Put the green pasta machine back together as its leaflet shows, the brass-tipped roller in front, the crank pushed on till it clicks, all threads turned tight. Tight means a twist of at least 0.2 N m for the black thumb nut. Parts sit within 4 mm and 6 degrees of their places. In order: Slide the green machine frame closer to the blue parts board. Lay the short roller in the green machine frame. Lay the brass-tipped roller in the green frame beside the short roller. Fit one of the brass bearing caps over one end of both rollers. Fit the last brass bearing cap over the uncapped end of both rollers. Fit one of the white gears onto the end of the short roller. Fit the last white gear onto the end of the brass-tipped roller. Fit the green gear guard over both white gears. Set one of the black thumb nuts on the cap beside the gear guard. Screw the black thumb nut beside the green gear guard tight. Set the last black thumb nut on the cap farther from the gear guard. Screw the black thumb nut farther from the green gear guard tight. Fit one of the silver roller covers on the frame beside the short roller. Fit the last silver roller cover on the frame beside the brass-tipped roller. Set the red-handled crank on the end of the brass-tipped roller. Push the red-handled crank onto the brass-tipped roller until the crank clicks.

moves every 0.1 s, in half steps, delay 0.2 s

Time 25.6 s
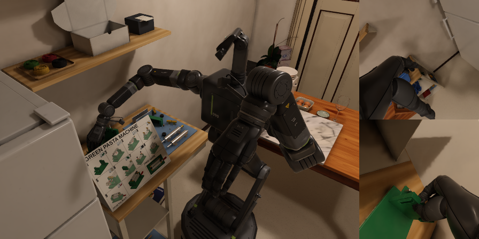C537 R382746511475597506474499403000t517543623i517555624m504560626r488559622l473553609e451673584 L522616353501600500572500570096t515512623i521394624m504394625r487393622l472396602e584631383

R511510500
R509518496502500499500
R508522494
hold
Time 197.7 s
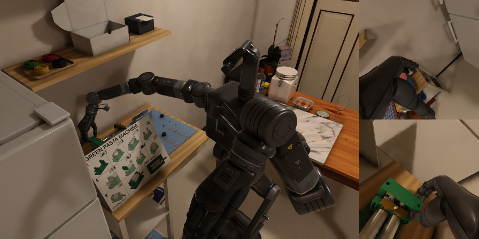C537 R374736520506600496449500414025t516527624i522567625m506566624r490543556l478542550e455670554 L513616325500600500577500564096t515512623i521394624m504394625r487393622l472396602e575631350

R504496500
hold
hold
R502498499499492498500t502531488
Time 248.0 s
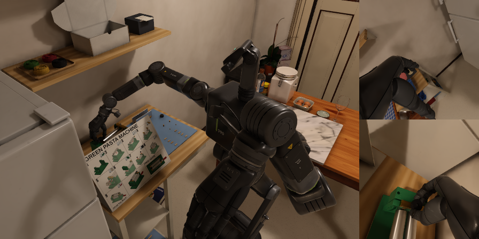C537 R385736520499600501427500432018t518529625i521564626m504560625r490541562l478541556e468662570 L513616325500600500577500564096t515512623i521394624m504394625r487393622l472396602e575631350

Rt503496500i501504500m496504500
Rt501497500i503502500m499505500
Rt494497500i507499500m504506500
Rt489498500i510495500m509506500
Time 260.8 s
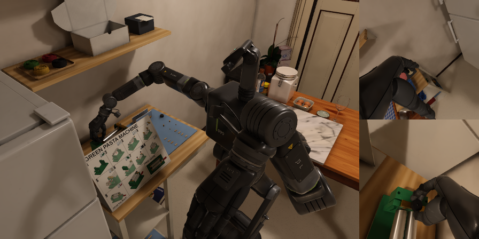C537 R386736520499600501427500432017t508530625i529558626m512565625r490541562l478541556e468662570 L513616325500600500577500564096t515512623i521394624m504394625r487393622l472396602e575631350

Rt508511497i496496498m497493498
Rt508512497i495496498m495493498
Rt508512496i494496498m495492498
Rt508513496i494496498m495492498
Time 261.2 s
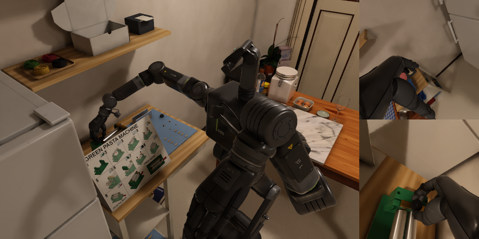C537 R385736520499600501427500432018t511529625i527561626m510563625r490541562l478541556e468662570 L513616325500600500577500564096t515512623i521394624m504394625r487393622l472396602e575631350

Ri495495498m497492498
Rt505513497i496494498m498492498
Rt503500500i498500500m498500501
Rt503498500i500503500m496503500
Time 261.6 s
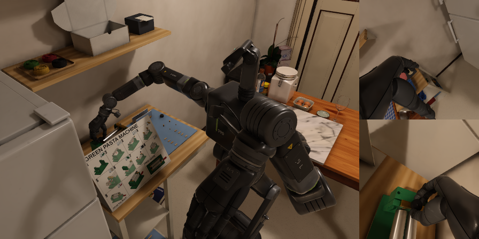C537 R385736520499600501427500432018t518529624i521564626m504560625r490541562l478541556e468662570 L513616325500600500577500564096t515512623i521394624m504394625r487393622l472396602e575631350

Rt503497500i501504500m496504500
Rt500497500i503502500m499505500
Rt494497500i507499500m505506500
Rt488498500i510494500m510506500
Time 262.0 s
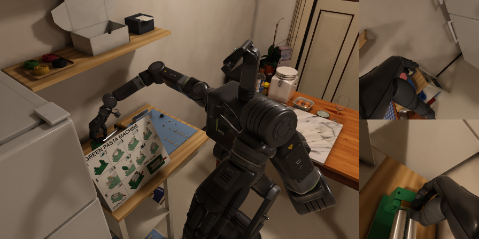C537 R386736520499600501427500432023t522526625i520568626m500562625r490541562l478541556e468662570 L513616325500600500577500564096t515512623i521394624m504394625r487393622l472396602e575631350

Rt487500500i510492500m512504500
Rt492503500i505493500m508501500
Rt498509499i499493499m503496499
Rt503513498i495492498m499492499
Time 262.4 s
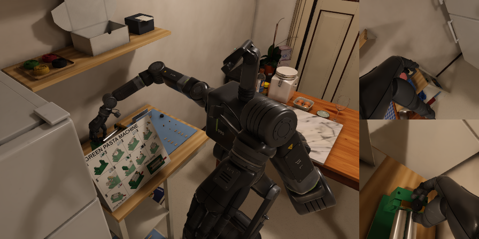C537 R386736520499600501427500432026t509524625i532562627m511569625r490541562l478541556e468662570 L513616325500600500577500564096t515512623i521394624m504394625r487393622l472396602e575631350

Rt504514497i494493498m498491498
Rt507511498i496495499
Ri496496499m498493498
Rt508511497i496497498m497493498
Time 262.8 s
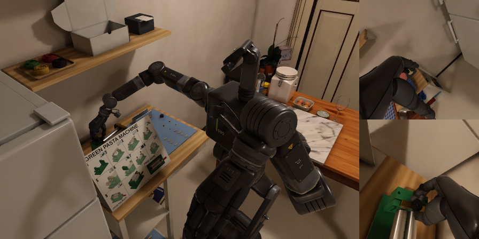C537 R386736520499600501427500432016t508529624i529558626m512565625r490541562l478541556e468662570 L513616325500600500577500564096t515512623i521394624m504394625r487393622l472396602e575631350

Rt508512497i495497498m496493498
Rt509512497i494497498m495492498
Ri494496498m495492498
Rt507513496i494495498m496492498
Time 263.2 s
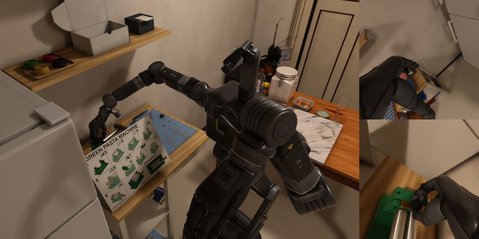C537 R385736520499600501427500432018t512529625i526561626m509563625r490541562l478541556e468662570 L513616325500600500577500564096t515512623i521394624m504394625r487393622l472396602e575631350

Rt506513496m497492498
Ri497494498
Rt503499500i499502500m497502501
Rt503496500i501504500m496504501
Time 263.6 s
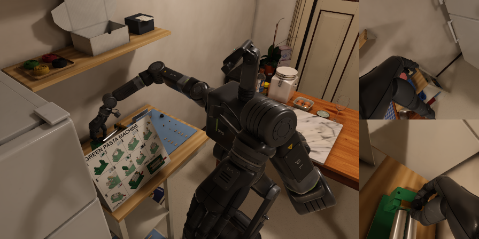C537 R385736520499600501427500432017t519529624i520564626m503559625r490541562l478541556e468662570 L513616325500600500577500564096t515512623i521394624m504394625r487393622l472396602e575631350

Rt501496500i502503499m497505500
Rt496496500i506500500m502506500
Rt490498500i509496500m509506500
Rt487500500i511493500m512506500
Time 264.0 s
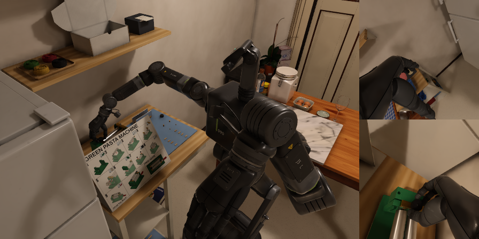C537 R386736520499600501427500432025t522526625i521568626m499563625r490541562l478541556e468662570 L513616325500600500577500564096t515512623i521394624m504394625r487393622l472396602e575631350

Rt490502500i507493500m510502500
Rt496506499i501493499m504498499
Rt501512499i496492499m500493499
Rt504514497i494492498m498491498
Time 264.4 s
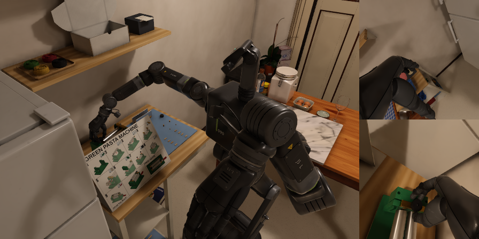C537 R385736520499600501427500432024t508525625i532561626m512569625r490541562l478541556e468662570 L513616325500600500577500564096t515512623i521394624m504394625r487393622l472396602e575631350

Rt506511498i495495499m498492498
Rt507511498
Rt508511498i496496498m498493498
Rt508511497i495496498m497493498
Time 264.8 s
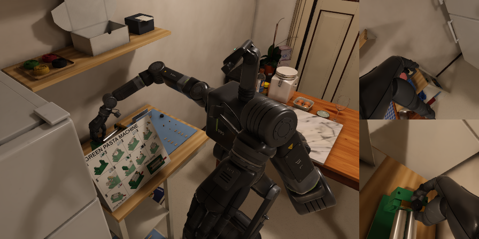C537 R386736520499600501427500432017t508529624i529558626m512564625r490541562l478541556e468662570 L513616325500600500577500564096t515512623i521394624m504394625r487393622l472396602e575631350

Rt508512497i495497498m495493498
Rt508512497i494496498m495492498
Rt507513497i494496498m495492498
Rt507513496i495495498m497492498
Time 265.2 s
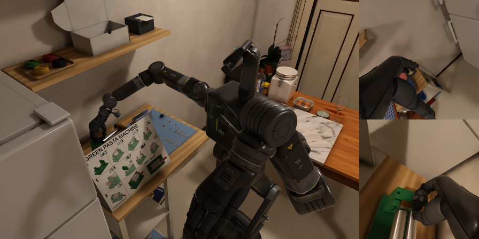C537 R385736520499600501427500432018t513529625i525562626m508563625r490541562l478541556e468662570 L513616325500600500577500564096t515512623i521394624m504394625r487393622l472396602e575631350

Ri496494498m498493498
Rt504500500i499501500m498500501
Rt503497500i500503500m496503501
Rt502496500i502504500m496504500
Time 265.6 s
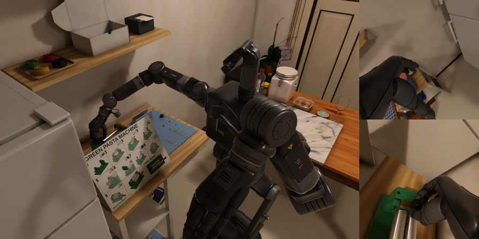C537 R385736520499600501427500432017t520529624i519565626m503559625r490541562l478541556e468662570 L513616325500600500577500564096t515512623i521394624m504394625r487393622l472396602e575631350

Rt498496500i504501500m500505500
Rt492497500i508498500m506506500
Rt487499500i510494500m511506500
Rt488501500i509492500m511504500
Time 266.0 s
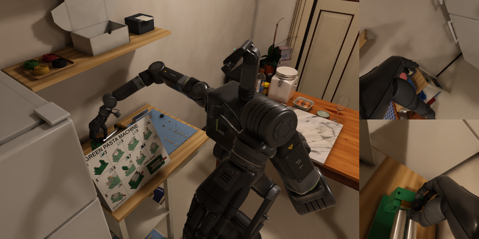C537 R386736520499600501427500432026t520525625i522568626m500564625r490541562l478541556e468662570 L513616325500600500577500564096t515512623i521394624m504394625r487393622l472396602e575631350

Rt493504499i504493499m507500499
Rt500510499i498493499m502495499
Rt504514498i494492498m499491498
Rt507512499i495494499m498491499
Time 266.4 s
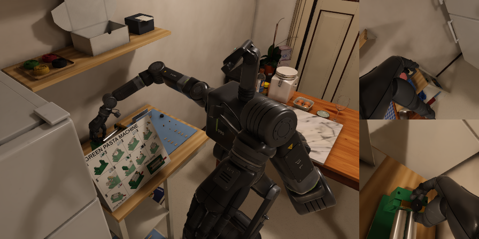C537 R385736520499600501427500432022t507527624i532559626m512568625r490541562l478541556e468662570 L513616325500600500577500564096t515512623i521394624m504394625r487393622l472396602e575631350

Rt507511498
Ri496496499m498493498
Rt508511497i495496498m497493497
Rt508511497i495497498m495493498
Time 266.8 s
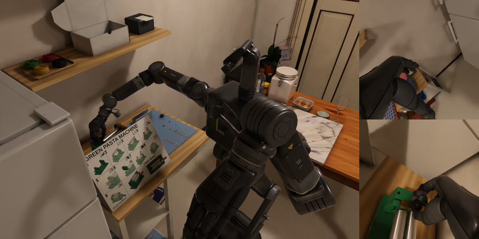C537 R385736520499600501427500432017t509529625i529558626m512564626r490541562l478541556e468662570 L513616325500600500577500564096t515512623i521394624m504394625r487393622l472396602e575631350

Rt508512497i494496498m495493498
Rt508513497i494496498m495492498
Rt507513497i495495498m496492498
Ri496494498
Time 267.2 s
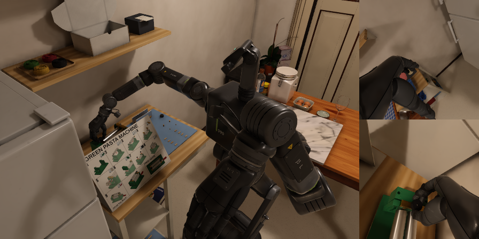C537 R385736520499600501427500432018t514529625i524563627m507562625r490541562l478541556e468662570 L513616325500600500577500564096t515512623i521394624m504394625r487393622l472396602e575631350

Rt504501499i498500499m498499500
Rt504498499i499502499m497502500
Rt504496499i501504499m496504500
Rt501497500i503502500m498505500
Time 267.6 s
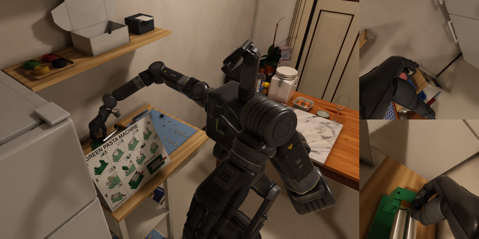C537 R385736520499600501427500432019t519528625i519565626m502560625r490541562l478541556e468662570 L513616325500600500577500564096t515512623i521394624m504394625r487393622l472396602e575631350

Rt494497500i507499500m504506500
Rt488498500i510495500m510506500
Rt487500500i510493500m512505500
Rt491503500i506493500m508501500
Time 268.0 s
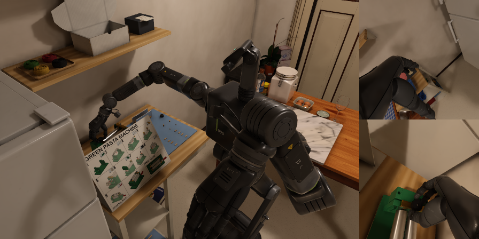C537 R386736520499600501427500432027t518525624i525567626m502566625r490541562l478541556e468662570 L513616325500600500577500564096t515512623i521394624m504394625r487393622l472396602e575631350

Rt497508500i500493500m503496500
Rt502513499i495492499m499492499
Rt504514497i494492498m498491498
Rt507511498i495495499m498493498
